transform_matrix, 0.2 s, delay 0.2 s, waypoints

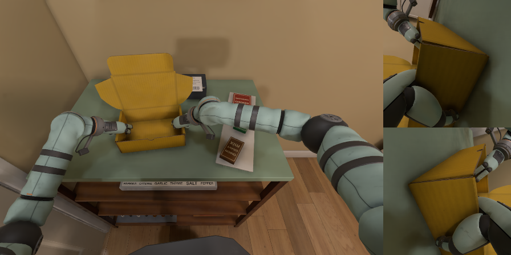R 570 -33 18, 52 -5 -85, 4 100 -3, 5, tips 10 30 104, 17 47 104, 3 48 105. L 567 194 17, 50 -1 -86, -10 99 -7, 6, tips 10 -29 104, 18 -46 103, 3 -48 104. Base. Camera 118 -11 537, 64 -9 -76, -12 -99 1
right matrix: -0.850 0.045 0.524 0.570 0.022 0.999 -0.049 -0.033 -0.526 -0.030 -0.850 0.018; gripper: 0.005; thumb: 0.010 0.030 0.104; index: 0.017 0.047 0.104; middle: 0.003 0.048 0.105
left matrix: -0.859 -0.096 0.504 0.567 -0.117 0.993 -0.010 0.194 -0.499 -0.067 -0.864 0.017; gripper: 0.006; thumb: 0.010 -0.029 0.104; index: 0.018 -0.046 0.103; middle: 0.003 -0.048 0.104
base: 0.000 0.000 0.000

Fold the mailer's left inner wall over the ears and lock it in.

right matrix: -0.848 0.043 0.528 0.572 0.021 0.999 -0.048 -0.034 -0.529 -0.029 -0.848 0.018; thumb: 0.010 0.029 0.104; index: 0.017 0.048 0.104; middle: 0.003 0.049 0.104
left matrix: -0.843 -0.085 0.530 0.568 -0.112 0.993 -0.020 0.194 -0.525 -0.077 -0.847 0.005; thumb: 0.010 -0.027 0.104; index: 0.018 -0.047 0.103; middle: 0.003 -0.049 0.104
base: 0.000 -0.001 0.000
